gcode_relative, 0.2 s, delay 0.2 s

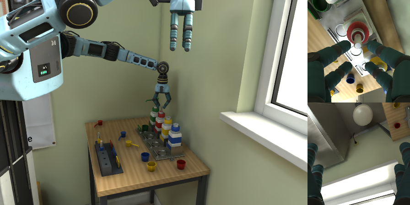R 577 -114 601, 0 0 -100, 0 100 0, 112, tips 19 -66 131, 19 66 131, -19 66 131, -19 -66 131. L 519 486 215, 1 -1 -100, 99 -11 1, 21, tips 18 19 131, 19 -19 131, -19 -18 131, -19 18 131. Base. Camera 553 -787 642, -6 95 -31, 100 7 4

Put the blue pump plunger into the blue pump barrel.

T1 G91 G1 X-0.5 Y-0.1 Z0.2
T2 G91 G1 X-32.4 Y-43.3 Z-1.2 A0.0 B0.0 C0.0 S23.9
